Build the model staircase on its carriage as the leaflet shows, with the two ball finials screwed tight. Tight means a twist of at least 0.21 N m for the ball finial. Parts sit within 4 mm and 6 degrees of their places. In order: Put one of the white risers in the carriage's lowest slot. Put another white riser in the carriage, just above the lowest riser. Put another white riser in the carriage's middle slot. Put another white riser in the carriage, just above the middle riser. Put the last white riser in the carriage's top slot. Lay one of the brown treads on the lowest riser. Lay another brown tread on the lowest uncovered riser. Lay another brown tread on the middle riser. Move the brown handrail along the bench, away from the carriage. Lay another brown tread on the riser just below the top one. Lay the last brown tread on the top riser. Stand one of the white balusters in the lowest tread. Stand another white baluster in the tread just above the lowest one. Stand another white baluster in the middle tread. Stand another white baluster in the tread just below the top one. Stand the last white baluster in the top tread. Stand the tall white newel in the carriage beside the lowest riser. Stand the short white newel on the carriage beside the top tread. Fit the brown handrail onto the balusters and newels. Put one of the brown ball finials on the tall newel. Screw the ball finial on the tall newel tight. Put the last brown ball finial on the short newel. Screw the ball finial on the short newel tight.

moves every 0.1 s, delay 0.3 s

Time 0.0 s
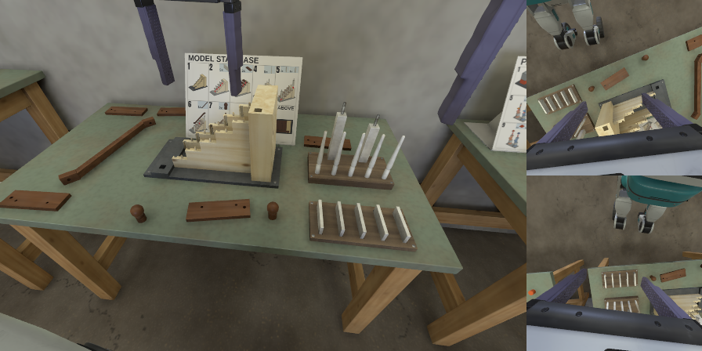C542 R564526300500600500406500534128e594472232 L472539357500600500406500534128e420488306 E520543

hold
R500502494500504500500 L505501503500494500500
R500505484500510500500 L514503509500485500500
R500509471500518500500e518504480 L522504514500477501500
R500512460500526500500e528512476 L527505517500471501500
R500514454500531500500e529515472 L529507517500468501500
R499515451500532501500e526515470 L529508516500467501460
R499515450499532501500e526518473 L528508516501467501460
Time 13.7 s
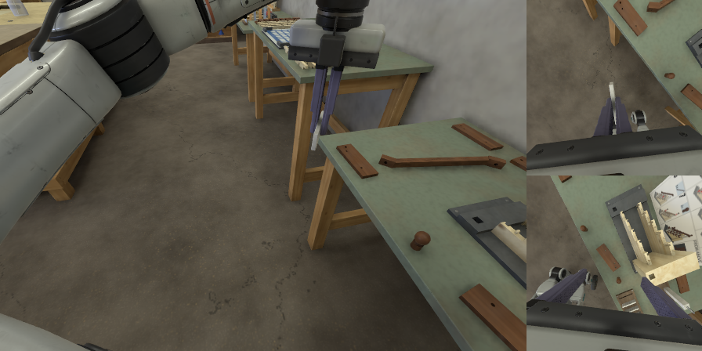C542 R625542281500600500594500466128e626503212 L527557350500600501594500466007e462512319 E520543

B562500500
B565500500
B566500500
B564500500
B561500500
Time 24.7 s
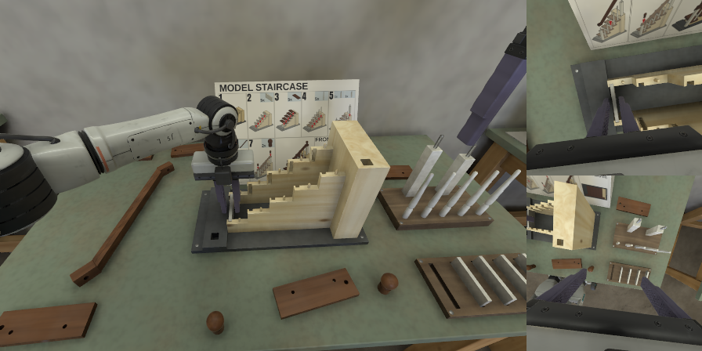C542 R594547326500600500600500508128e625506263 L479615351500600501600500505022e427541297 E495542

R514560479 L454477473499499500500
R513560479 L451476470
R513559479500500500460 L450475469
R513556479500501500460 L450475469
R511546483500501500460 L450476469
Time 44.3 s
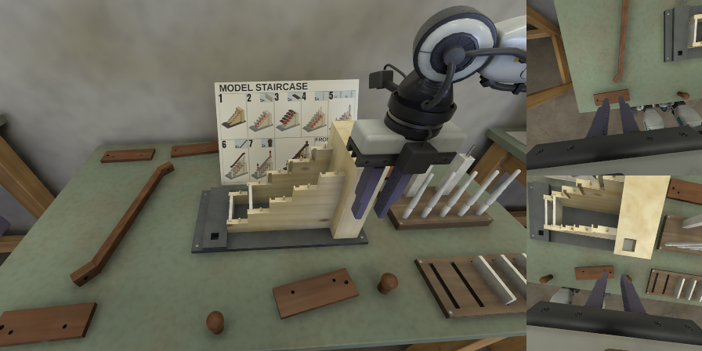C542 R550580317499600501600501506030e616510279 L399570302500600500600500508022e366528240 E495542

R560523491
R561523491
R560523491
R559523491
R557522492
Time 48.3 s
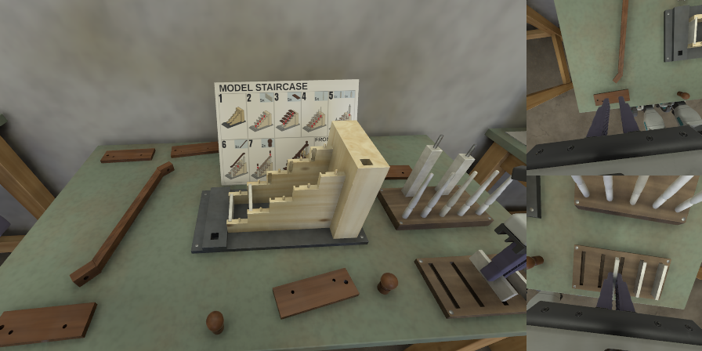C542 R614613306500600500600500505007e638537235 L399570302500600500600500508022e366528240 E495542

R442475498e492481534
R441475498e489477539
R441475498e484473542
R441476498e479470543
R441476499
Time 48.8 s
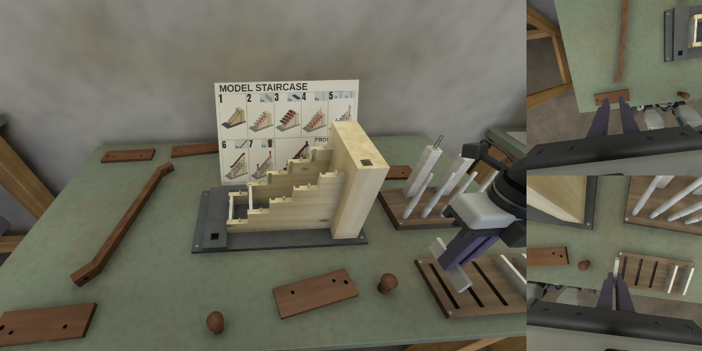C542 R584600305501600500600499506007e636531248 L399570302500600500600500508022e366528240 E495542

R441475499
R440475500
R440477506
R442479514e452475535
R446482525e451479530
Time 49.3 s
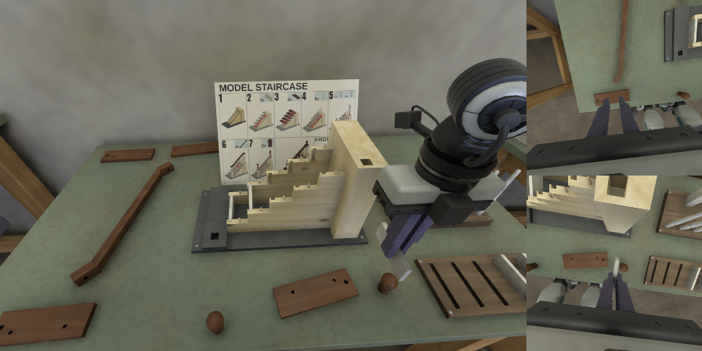C542 R552586304501600500600499506007e623514273 L399570302500600500600500508022e366528240 E495542

R450485535
R457491545
R465496553
R471499558
R475501559
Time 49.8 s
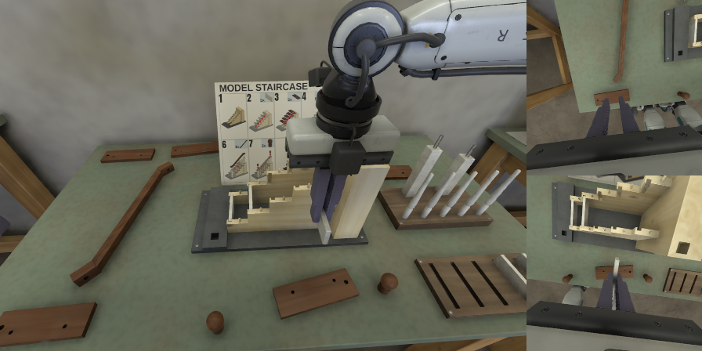C542 R522576317501600499600499506007e596502292 L399570302500600500600500508022e366528240 E495542

R480504552
R485508543
R491512530
R496517518
R500520510
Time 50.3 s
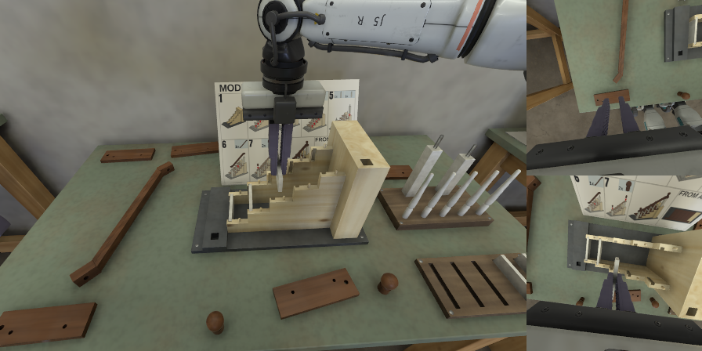C542 R507576345500600498600500505007e571507302 L399570302500600500600500508022e366528240 E495542

R501521504501500500500
R501519502
R501517501
R501510501
hold
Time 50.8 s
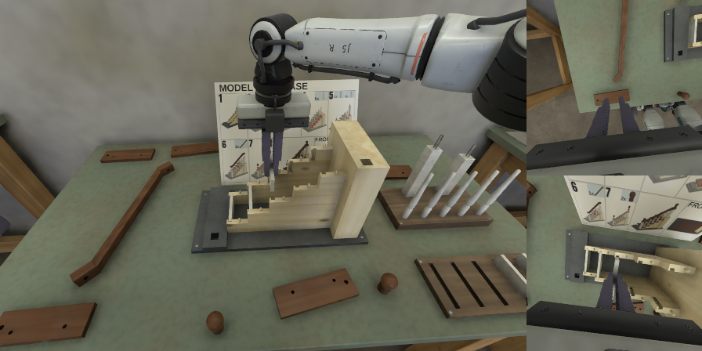C542 R505586352500600500600500506007e564514305 L399570302500600500600500508022e366528240 E495542

R500500500
hold
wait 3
R501503500
R501506501
R501506501
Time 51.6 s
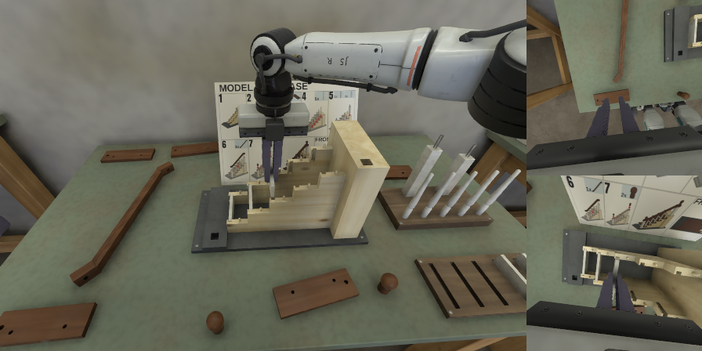C542 R505589352500600500600500506007e564516306 L399570302500600500600500508022e366528240 E495542

R501503501
R500501501
R499500500
R498501500
R499501499
R500501499
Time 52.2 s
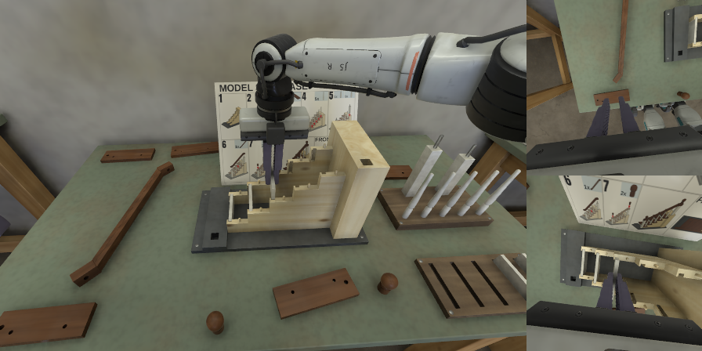C542 R506591353500600500600500506007e564517306 L399570302500600500600500508022e366528240 E495542

R501501499
R501502500
R500502501
hold
R499501500
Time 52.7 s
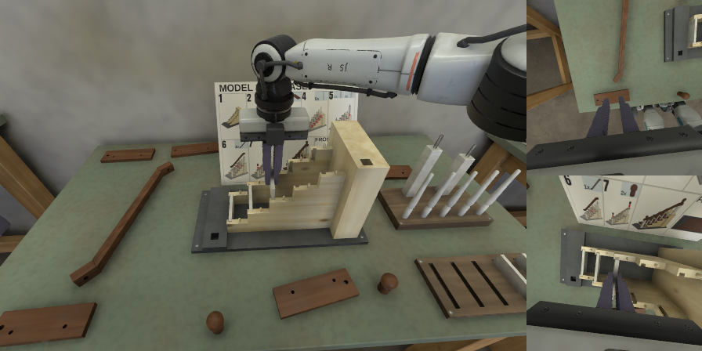C542 R505592352500600500600500506007e565517306 L399570302500600500600500508022e366528240 E495542

hold
R500500500
R500500500
R500504500
R500509500
R500513500
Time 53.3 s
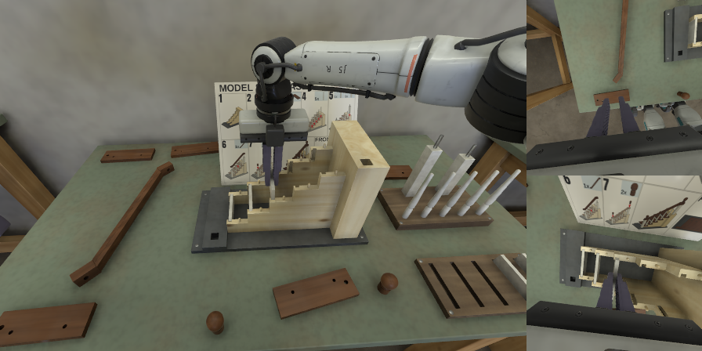C542 R505592352500600500600500506007e564517306 L399570302500600500600500508022e366528240 E495542

R500514500
R500513500
R500510500
R500506500
R500503500500500500515
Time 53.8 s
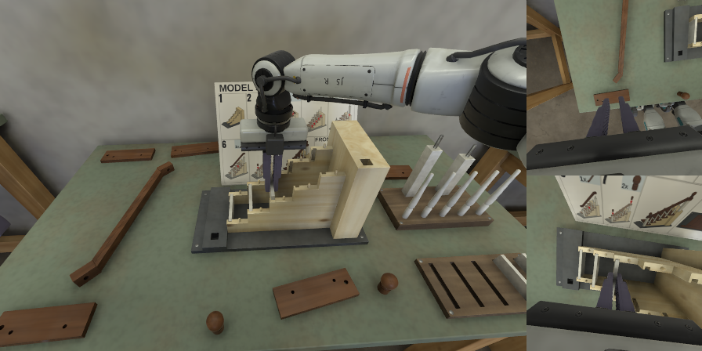C542 R505598352500600500600500506007e564520306 L399570302500600500600500508022e366528240 E495542

hold
hold
hold
hold
hold
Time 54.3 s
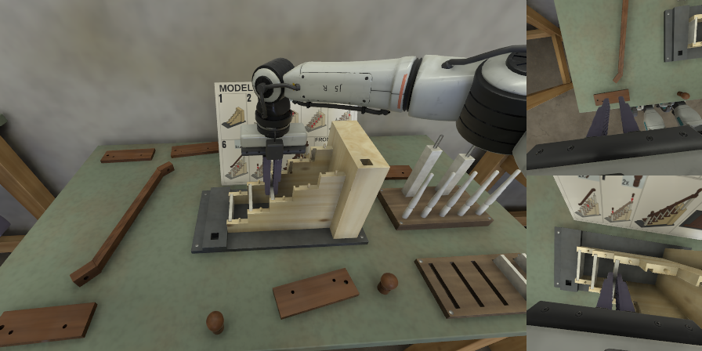C542 R505600352500600500600500506009e564521307 L399570302500600500600500508022e366528240 E495542

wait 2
R500488500
R500476500
R502465497e503479495
R506461493500500500508
R518465480
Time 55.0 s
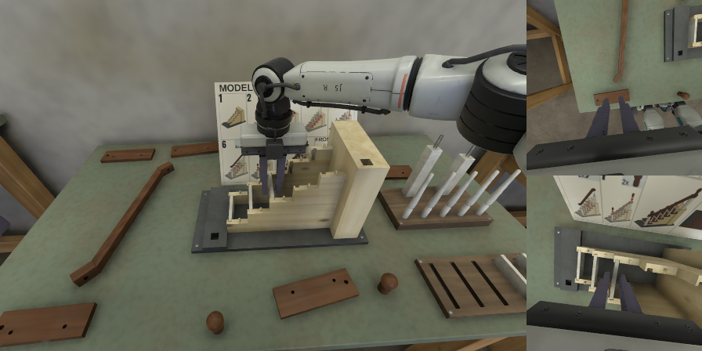C542 R505599352500600500600500505022e564520306 L399570302500600500600500508022e366528240 E495542

R530473467
R539481457
R543487451
R545490449
R546490449
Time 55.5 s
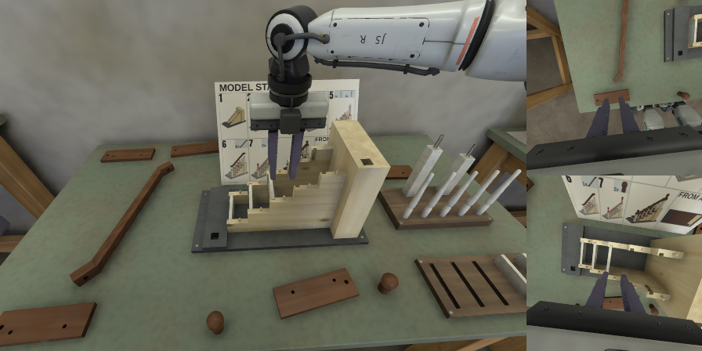C542 R513580344500600501600500506030e576508302 L399570302500600500600500508022e366528240 E495542

R546490450e551498465
R548492452e549503461
R552497456e550512456
R557502462
R561509472
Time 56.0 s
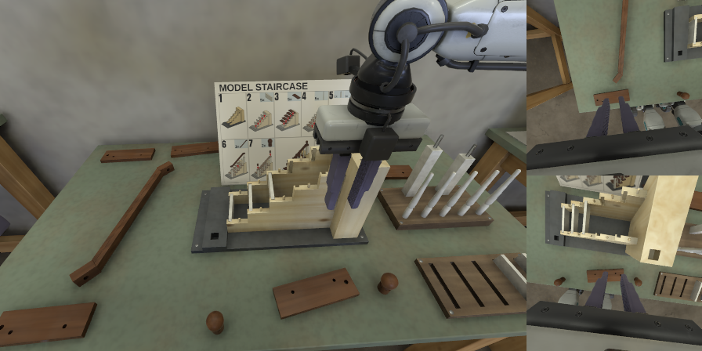C542 R537574317499600502600501506030e606505286 L399570302500600500600500508022e366528240 E495542

R563515481
R564521492
R563526500
R563529506
R563531509
